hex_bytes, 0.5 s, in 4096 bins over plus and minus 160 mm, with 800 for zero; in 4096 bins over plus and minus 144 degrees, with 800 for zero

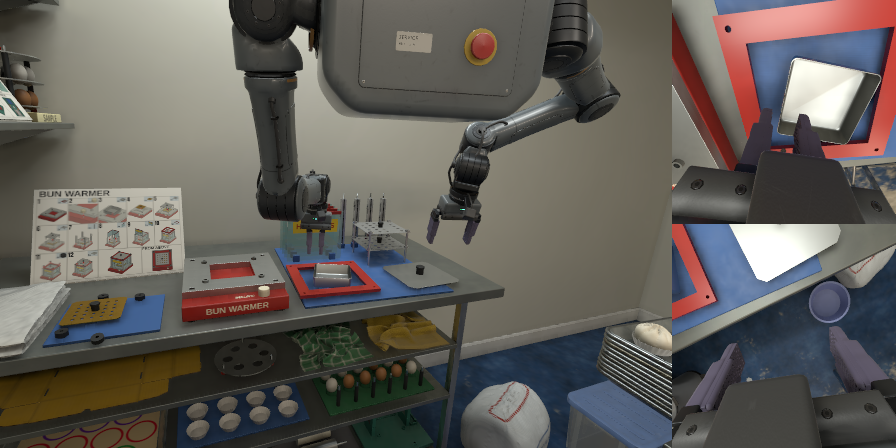R 320 265 951, -4 94 34, 99 1 11, 94. L -50 369 1109, 0 100 0, 100 0 1, 26. Base. Camera 482, 1 25 97, 100 -5 0

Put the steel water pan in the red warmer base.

8008008008008008000007E2800AAF800801808B88800800800
